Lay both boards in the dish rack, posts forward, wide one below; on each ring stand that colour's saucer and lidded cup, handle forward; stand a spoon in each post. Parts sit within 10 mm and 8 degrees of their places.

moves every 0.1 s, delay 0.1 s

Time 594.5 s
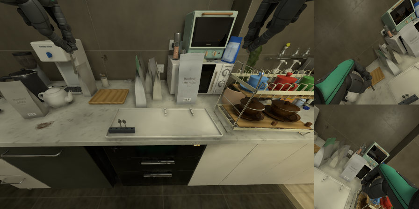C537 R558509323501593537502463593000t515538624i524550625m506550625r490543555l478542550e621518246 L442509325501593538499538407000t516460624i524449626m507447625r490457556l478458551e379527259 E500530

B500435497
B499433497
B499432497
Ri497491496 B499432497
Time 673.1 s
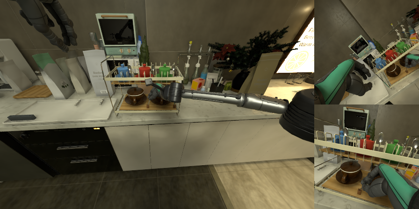C537 R490579372449581530508470595000t516541624i525550626m507553625r490543556l478542551e586539290 L442508325499593537499537407014t515467625i524439625m506439625r490460566l479461560e381529264 E500530

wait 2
R500499499
hold
R499499498
R499500498
hold
R500501500
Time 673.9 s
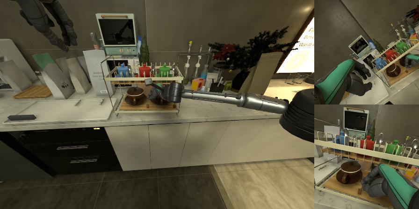C537 R490579372449581530508470595000t516541624i525550626m507553625r490543556l478542551e586539290 L442508325499593537499537407014t515467625i524439625m506439625r490460566l479461560e381529264 E500530

R500501500
R500502500
hold
R500500500
hold
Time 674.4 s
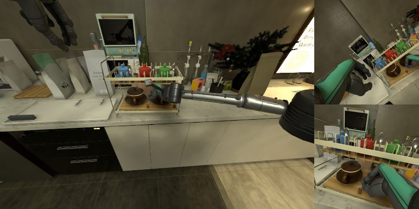C537 R490579372449581530508469595000t516541624i525550626m507553625r490543556l478542551e586539290 L442508325499593537499537407014t515467625i524439625m506439625r490460566l479461560e381529264 E500530

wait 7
R500500501
hold
hold
R500501501
